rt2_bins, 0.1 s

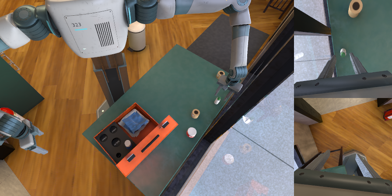R 422 -396 183, 0 0 -100, -97 -26 0, 100. L 320 683 93, -1 0 -100, -76 -66 0, 53. Base. Camera 790 96 1103, -48 10 -87, 21 98 -1

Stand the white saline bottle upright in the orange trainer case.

0 128 128 128 128 128 128 56 128 128 122 128 128 128 149 128 128 128
